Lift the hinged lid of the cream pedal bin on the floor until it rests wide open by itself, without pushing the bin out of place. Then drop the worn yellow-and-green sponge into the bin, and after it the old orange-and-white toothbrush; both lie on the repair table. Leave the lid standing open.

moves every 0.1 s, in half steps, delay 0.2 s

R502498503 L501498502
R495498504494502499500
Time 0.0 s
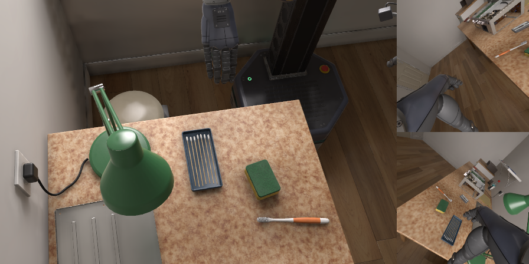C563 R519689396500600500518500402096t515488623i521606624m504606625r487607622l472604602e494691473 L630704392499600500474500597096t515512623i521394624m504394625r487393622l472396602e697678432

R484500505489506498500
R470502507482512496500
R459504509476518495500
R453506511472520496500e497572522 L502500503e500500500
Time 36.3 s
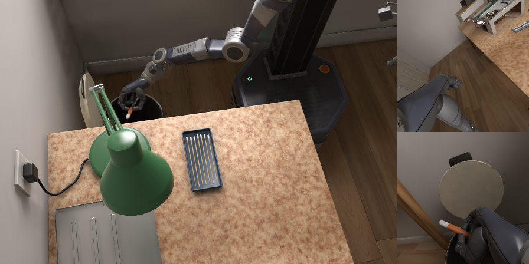C563 R443840444493559420400501509003t519533606i519558609m507545563r490543557l478542551e536771475 L630704392500600500474500597096t515512623i521394624m504394625r487393622l472396602e697678432

Rt499502499i500496498m500499502r500500501l501499501
Rm500499503r500499502l501499502
Rm500499504r500499503
Rl500499502
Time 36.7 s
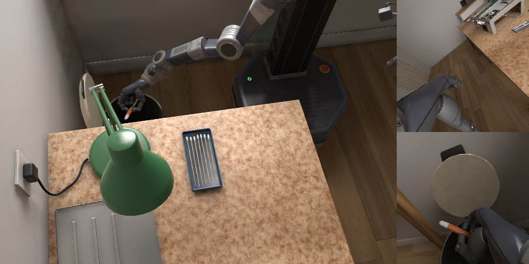C563 R442843445493560420401502511003t518533607i518558609m507545564r490543557l478541552e535770475 L630704392500600500474500597096t515512623i521394624m504394625r487393622l472396602e697678432

Rt500501499i500498499m500500501r500500501l500500501
Rt500501500i500499500m500500498r500500499l500500499
Rt500499500i500501500
Rt500497500i500502500
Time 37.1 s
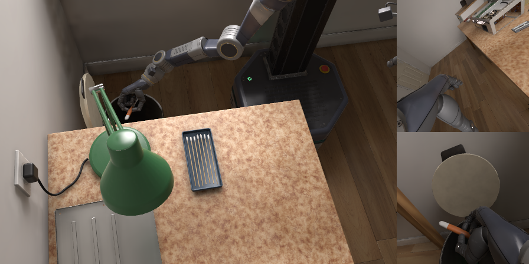C563 R442843445493560420401502510003t518533606i518558609m507544567r490542559l478540554e535770475 L630704392500600500474500597096t515512623i521394624m504394625r487393622l472396602e697678432

R501500502t499491500i499511499m500500503r500500502l500500502
Rt498484501i498518499m500500506r500499504l500500503
Rt497488501m500500506r500499504l500499503
Rt498493500i499509499m500500505r500499505l500500502
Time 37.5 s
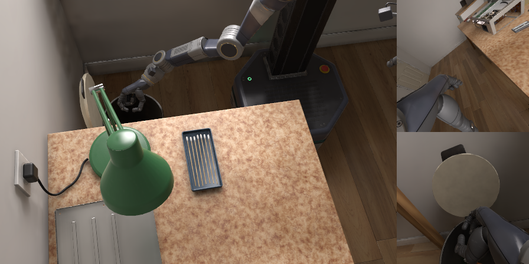C563 R442843445493560420401502510012t518528606i518564609m507544567r490542559l478540554e535770475 L630704392500600500474500597096t515512623i521394624m504394625r487393622l472396602e697678432

Rm500500504r500499503l500500502
hold
R500490503r500500501l500500502
R498468507500504503500l501499503
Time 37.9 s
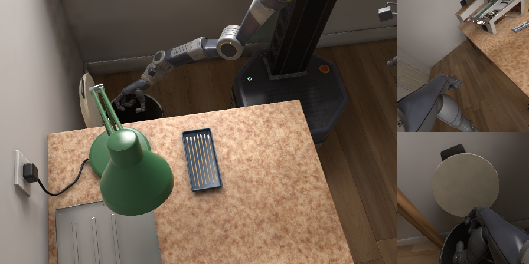C563 R442843445493560420401502510027t516518607i516577608m507544573r491540565l478540557e535770475 L630704392500600500474500597096t515512623i521394624m504394625r487393622l472396602e697678432

R495444514498506504500l501499502
R493422520498506504500
R490408523498508507500
R490408523498508507500
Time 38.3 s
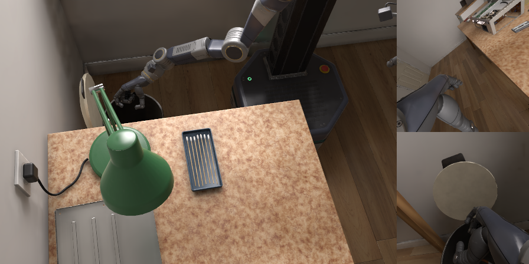C563 R441834447489559420401500514028t516518607i516577607m507544574r491540565l479539559e543774474 L630704392500600500474500597096t515512623i521394624m504394625r487393622l472396602e697678432

R491416522498506507500
R493436518498506504500
R497460510497504502500
R499480506
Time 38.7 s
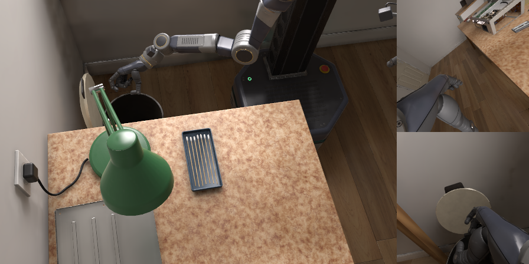C563 R439815452482558421402495519028t516518607i516577607m507544574r491540565l479539559e549776474 L630704392500600500474500597096t515512623i521394624m504394625r487393622l472396602e697678432

hold
R500498503500500500500
hold
hold
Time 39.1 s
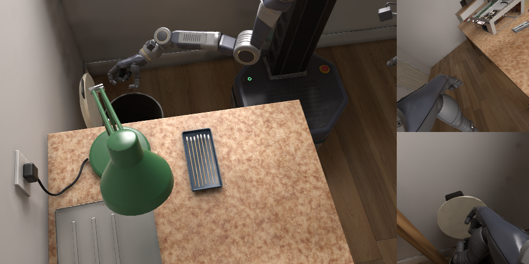C563 R438812453481557420402495520028t516518607i516577607m507544574r491540565l479539559e549776474 L630704392500600500474500597096t515512623i521394624m504394625r487393622l472396602e697678432

hold
hold
hold
hold
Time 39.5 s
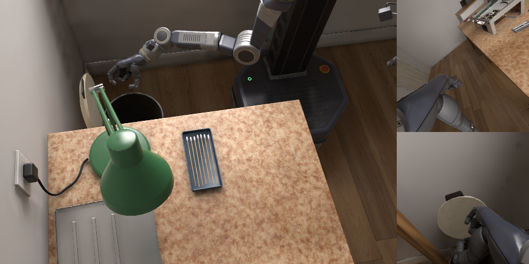C563 R438812453481557420402495520028t516518607i516577607m507544574r491540565l479539559e549776474 L630704392500600500474500597096t515512623i521394624m504394625r487393622l472396602e697678432

hold
hold
hold
hold
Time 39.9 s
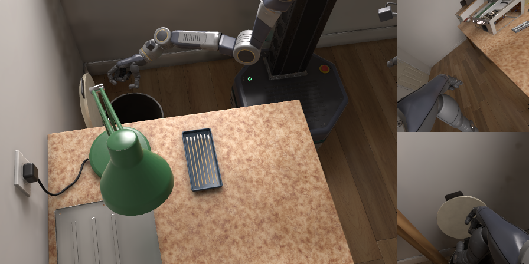C563 R438812453481557420402495520028t516518607i516577607m507544574r491540565l479539559e549776474 L630704392500600500474500597096t515512623i521394624m504394625r487393622l472396602e697678432

done
